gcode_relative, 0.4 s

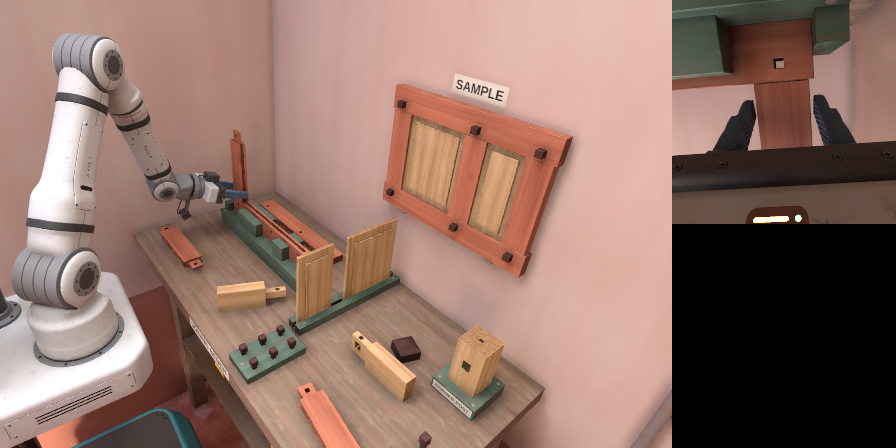R 544 271 904, 94 4 -34, -4 100 0, 58. Base. Camera 88 -809 1503, 52 68 -52, 81 -58 5

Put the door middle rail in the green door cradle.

G91 G1 X-22.7 Y-1.2 Z6.5 A0.0 B0.0 C0.0 S69.8
